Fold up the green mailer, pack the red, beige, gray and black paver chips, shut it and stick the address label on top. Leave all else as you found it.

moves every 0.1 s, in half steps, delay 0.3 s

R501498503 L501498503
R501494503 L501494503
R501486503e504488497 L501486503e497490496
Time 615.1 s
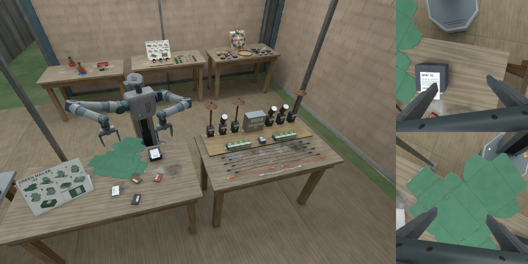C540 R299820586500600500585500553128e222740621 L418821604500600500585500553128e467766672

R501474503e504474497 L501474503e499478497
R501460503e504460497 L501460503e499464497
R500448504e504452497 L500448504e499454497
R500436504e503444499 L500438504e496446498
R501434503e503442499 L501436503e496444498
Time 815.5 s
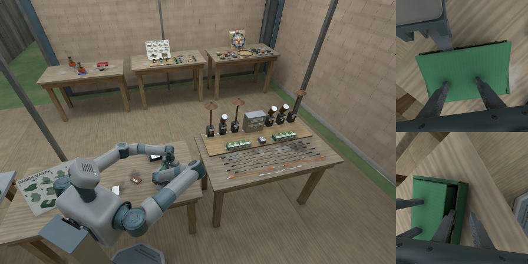C540 R436847487515593534462537415039e494739443 L443840515500600500409500541070e358762506

L497520496
L498516499
L498514499e506504497
hold
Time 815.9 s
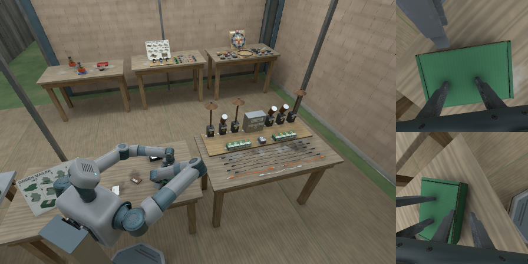C540 R435838484515593535462538415040e495733442 L442845514500600500409500541070e358765505

hold
hold
hold
hold
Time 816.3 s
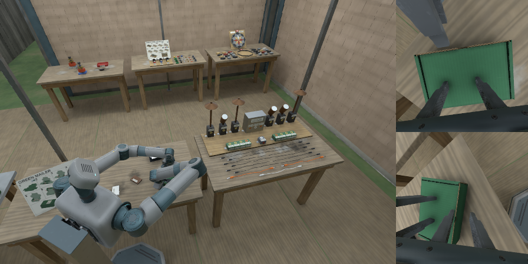C540 R435838484515593535462538416040e495733442 L442845514500600500409500541070e359765505

hold
R499500502
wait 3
L498472499500500500460
L492434502
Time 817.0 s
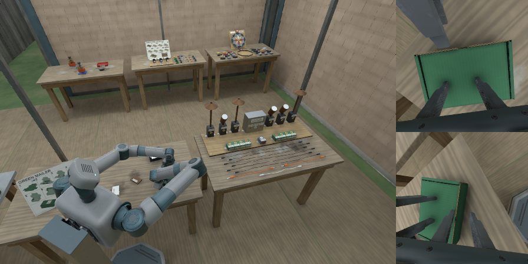C540 R435838484515593535462538416040e495733442 L442845514500600500409500541070e359765505

L462410520
L425416536500502500500e429452538
L394436551504504502500e406458542
L381452562512512507500
L379462570533530518500
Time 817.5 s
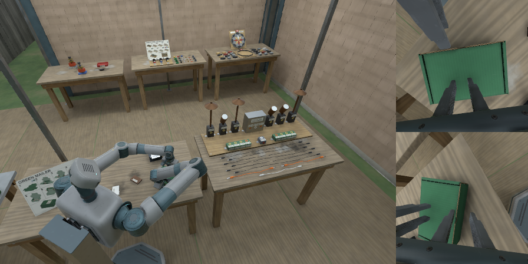C540 R435839485515593534462538415040e495733442 L441838515500600500409500541030e356760508

L382466577555548528500
R501498498 L386466579569562536500e447438517
L389468581576568540500e449442513
L391472582578568541500e449452510
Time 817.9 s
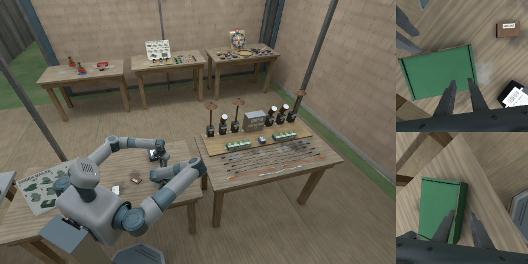C540 R435838485515593535462538415040e495733442 L422828526497600508412493547030e339753515

L399482584579568539500e451466510
L421510577579568539500
L451538569579568539500
L488566551579568539500
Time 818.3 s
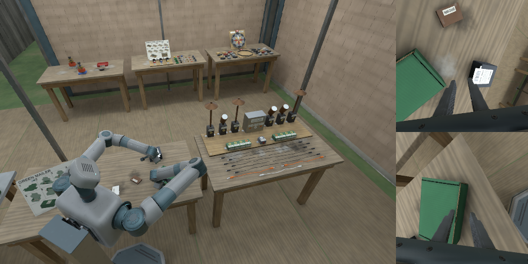C540 R435838484515593535462538415040e495732442 L405823538489587547436457564030e329743517

L515584531575566537500
L524594511561554529500e538616480
L519588499543540521500e514616478
L507560495524522511500e495584484
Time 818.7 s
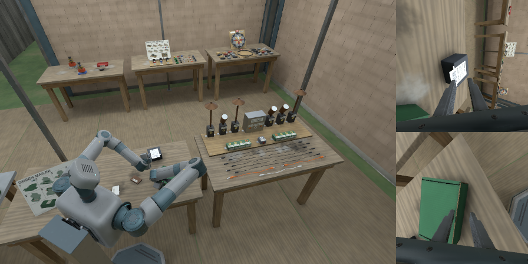C540 R435838485515593535462538415040e495733442 L392826552499553585476418551030e326745518

L502530496e494548490
hold
L501500498
hold
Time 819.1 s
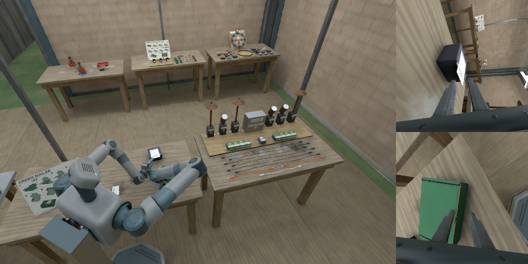C540 R435838485515593535462538415040e495733442 L395843554522522595505403522030e330764515

hold
hold
L504502523e483520498
L509508546e468532496
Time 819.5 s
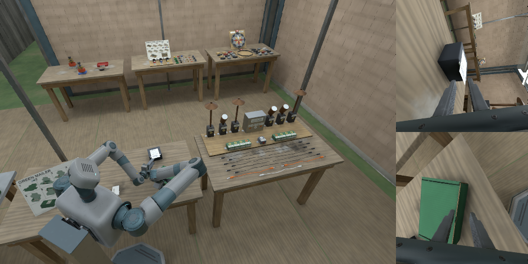C540 R435838485515593535462538415040e495733442 L395844554523521595505402520030e329766514

L510510560e460540494
L510510556500500500500e470538493
L510506544e479530493
L508506532e488524493
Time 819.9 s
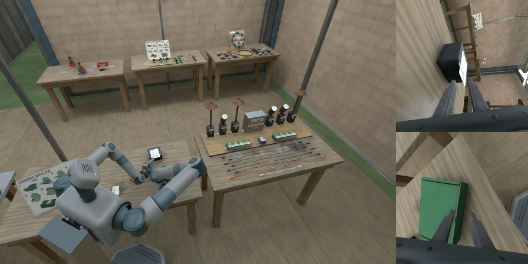C540 R435838484515593535462538415040e495733442 L396845559523521595505402521030e327768514

L504502518
hold
hold
hold
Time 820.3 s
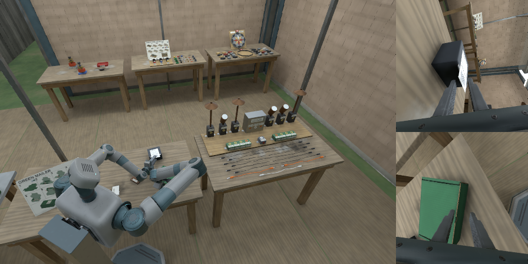C540 R435838485515593535462538415040e495733442 L398847567522521595505402521030e322773513

hold
L501496498
hold
L504496497
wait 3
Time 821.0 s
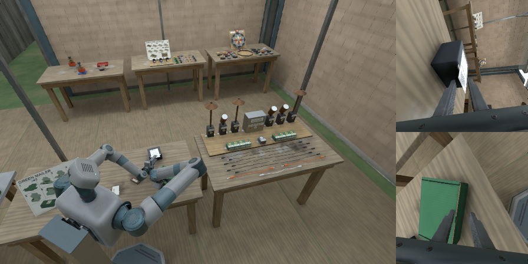C540 R435838485515593535462538415040e495733442 L398847568523521595505402521030e322774513

R502470501497524505500 L499498497500500500470
R505444507495550513500e500466496
R513436530492576518500
R520454550492590523500
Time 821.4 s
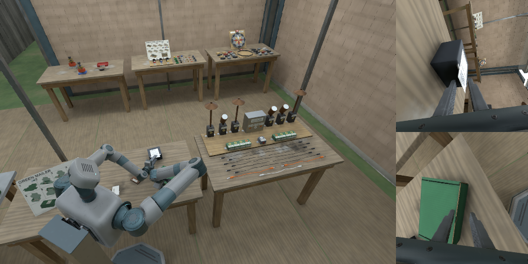C540 R435838484515593534462538416040e495733442 L398847568523521595505402521030e322774513

R526472569490598526500 L500502496
R529480575490600526500 L503500490e495510497
R527482579490600526500 L504494484e490512497
R526484578491600525500 L507484474497502505500e485508498
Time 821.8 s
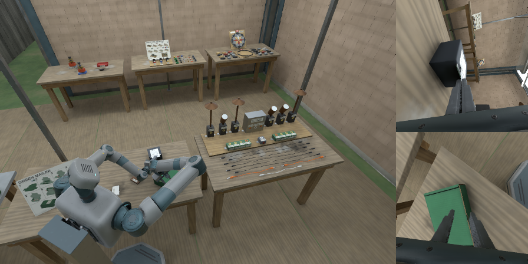C540 R437829489517595525430530435040e495728442 L398846568523520595503402519001e322774513

R524486577491600525500 L514452462498510504500e479476509
R524486577491598525500 L520420456501518503500
R523486579494578519500 L537412436503530499500
R523488574497554514500e470518525 L557432408504538497500e467480507
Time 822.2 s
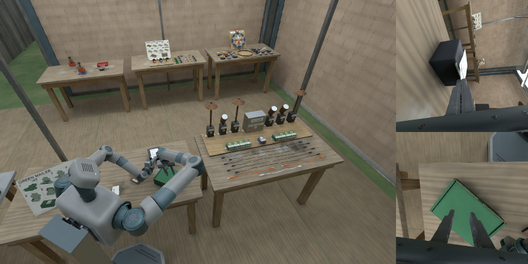C540 R442826505511599507401511495040e494731444 L399845566523520595504402520000e320776512

R515492552501528507500 L572458387504544497500
L577474376506546497500
L580484371507546495500e504524493
L581490369507546495500e506534489
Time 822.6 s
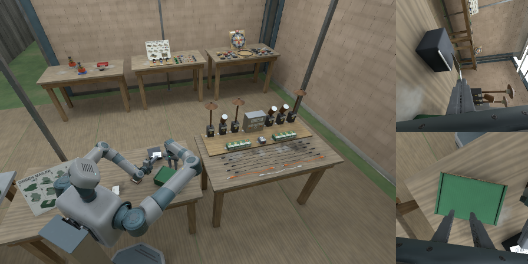C540 R447824518500600499408501538040e490736447 L407832553540519590507402518000e315769515

L580494368506546497500e512530491
R501498498 L579496370506548497500e524520493
L578498367505548496500e522526489
L576502371505544496500e517536486
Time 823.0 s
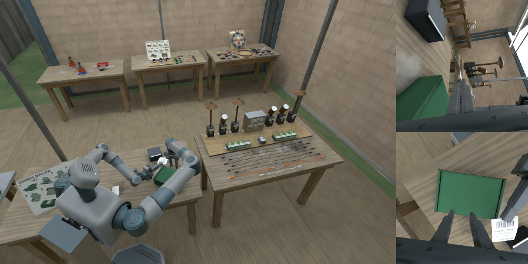C540 R447824520500600500409500541040e488736448 L419829534560516578509401513000e315773513

L564512389504532497500e524544481
L547522414e533542482
L527518451501508498500e528528486
L513510477
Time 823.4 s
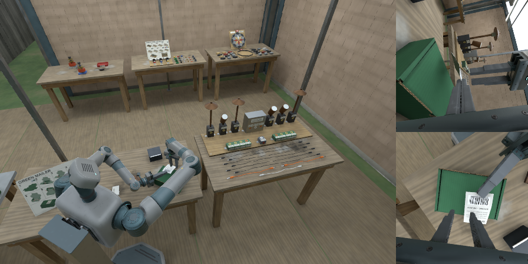C540 R447824520500600500409500540040e488735448 L434829509581512557509401507000e318778512

hold
hold
hold
hold
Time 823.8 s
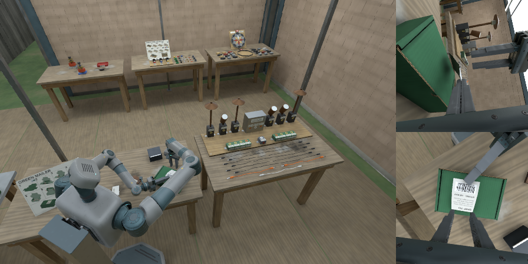C540 R447824520500600500409500540040e488736448 L439832501584510553509401506000e323783509

hold
hold
L496500498
hold
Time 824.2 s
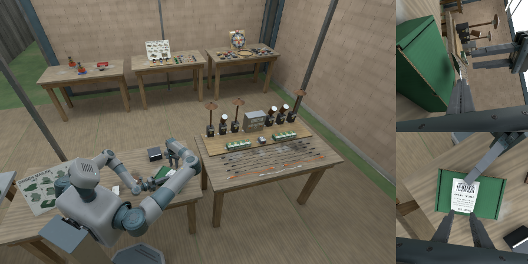C540 R447824520500600500409500540040e488736448 L439833501584511553509401506000e323783509

hold
hold
R499532497 L497522494
R500568500 L496546491
R500596500 L494558490e505536482
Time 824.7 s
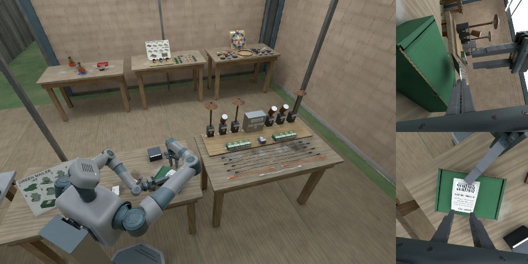C540 R447824520500600500409500540040e488736448 L438833501584511553509401506000e322784509

R499598502 L497546494
R501580498 L497528494
R499558497
R499532497
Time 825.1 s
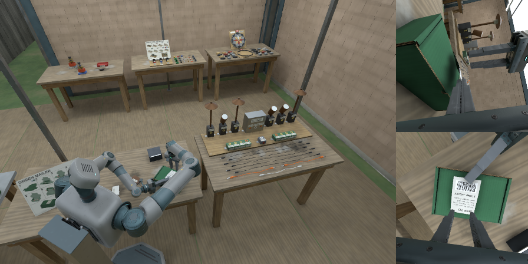C540 R447834520500600500409500540040e487742449 L438839500584511553509401506000e322788507

R499516497e493510505
R499510497
hold
hold
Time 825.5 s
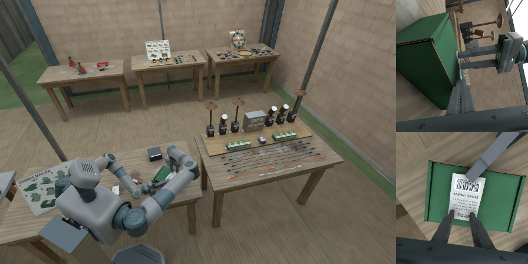C540 R447845520500600500409500540039e486749449 L438842500584510553509401506000e323790506

hold
L499498497500500500513
L499494497
hold
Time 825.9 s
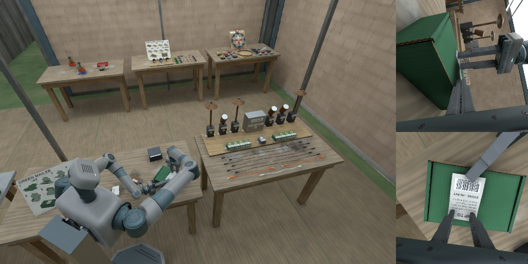C540 R447845520500600501409499540039e486748449 L438842500584510553508401506000e323790506

L497498496
L491498484
R499506497 L484498464e498506495
R497496494 L473496442e497514489
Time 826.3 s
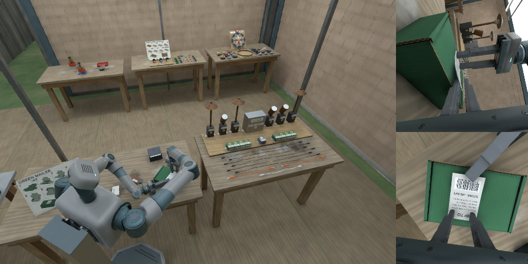C540 R448845521500600501409500540040e486748450 L438842499584510553508400506013e323790506

R494486485 L468490425e483530481
R483484461 L467478420e467542477
R474488440 L467466427
R476504444 L479466452
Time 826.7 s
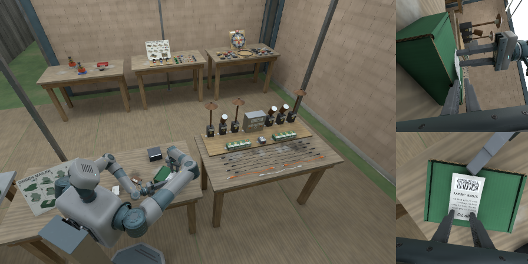C540 R448845521500600501409500540040e486748450 L436841495584510553508400505013e322791505

R485518465 L488480475
R494520485
hold
R498496495 L500500500
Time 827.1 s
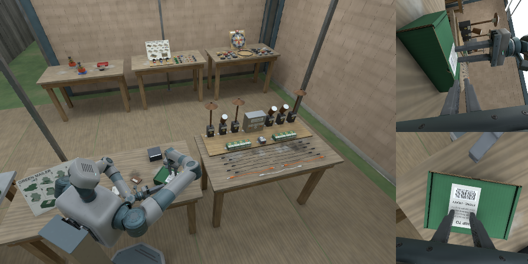C540 R445844514500600501409500540040e490746447 L431838484584511553509401506013e318797502

R494486485
R483484461
R475488443
R475506445
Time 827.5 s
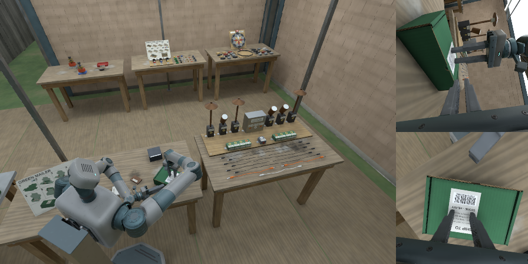C540 R443846511500600501409500541040e490747447 L430836482584510553509401506013e318797502

R484520464
R493520484
R497510496
R499490497e494492506
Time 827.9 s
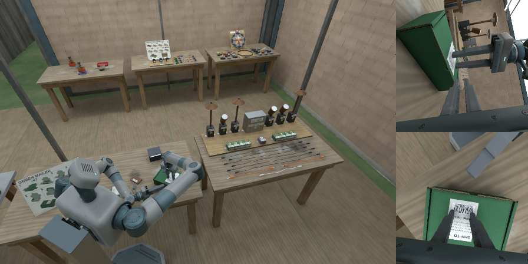C540 R440844504500600501409500540040e493746444 L430836482584510553508401506013e318797502

R499474497
R499470497
hold
hold
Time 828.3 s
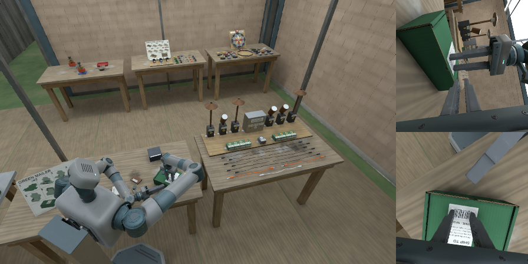C540 R439846502500600501409500540040e493746444 L430836482584510553508401506013e318797502

R498496499
hold
hold
hold
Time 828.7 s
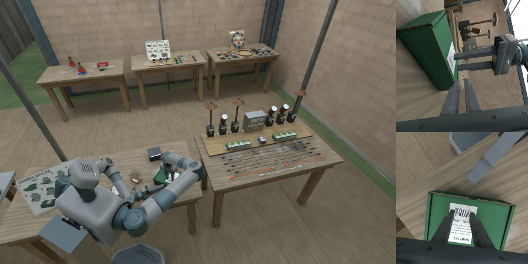C540 R439842502500600500409500540040e494744444 L430836482584510553508401506013e318797502

R512454486500500500540 L478478506490500506540
R529412468 L456458517478500511540
R558388441e563428436 L435438526464500516540e428404552
R577398414e578432413 L429434525457500520528e423384553
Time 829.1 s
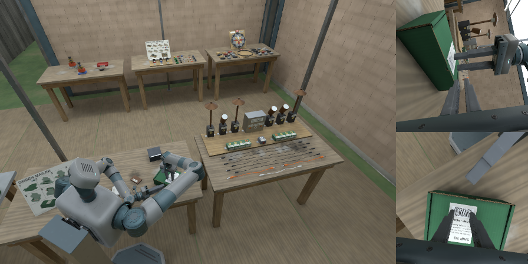C540 R439842502500600500409500540040e494744444 L430836482584510553508401506013e318797502

R585422408 L434436521461500517500e427386545
R580446414 L446446516470500513500
R552470442 L466466508
R525486471 L484482505494500503500
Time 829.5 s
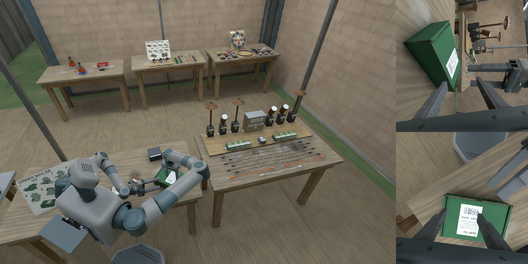C540 R447827494500600501409500540080e503733434 L421828486583527549517404524080e307784509

L495496502
hold
hold
hold
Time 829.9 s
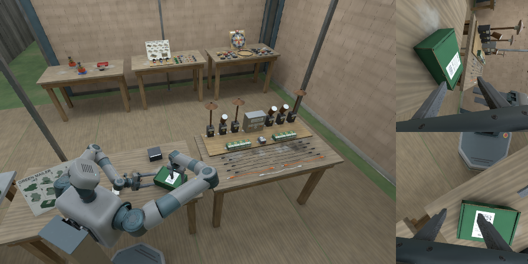C540 R458820483500600501409499540080e513729421 L414821488581538545522409536080e299772512

L499498497
hold
hold
hold
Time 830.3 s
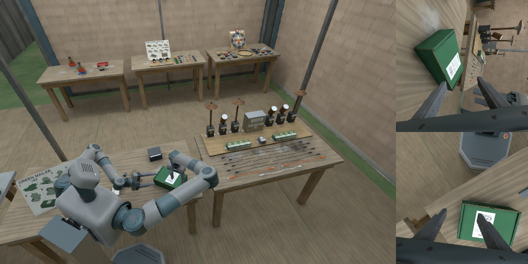C540 R458820483500600500409500540080e512729421 L414821489581538545523410536080e299772513

hold
hold
hold
hold
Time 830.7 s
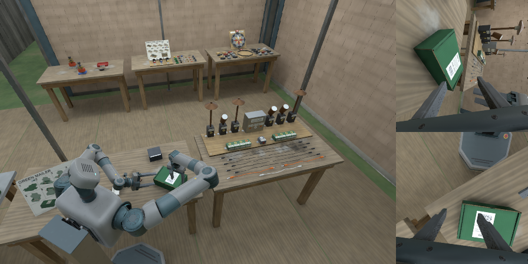C540 R458820483500600500409500540080e512729421 L414821489581538545523409536080e299772513

hold
hold
hold
hold
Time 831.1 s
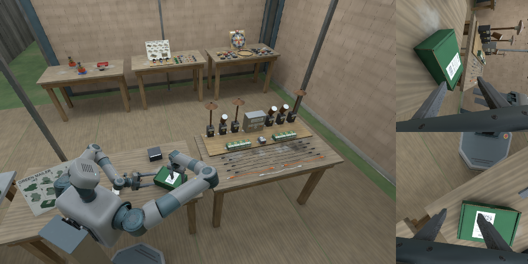C540 R458820483500600500409500540080e512729421 L414821489581538545523409536080e299772512

done
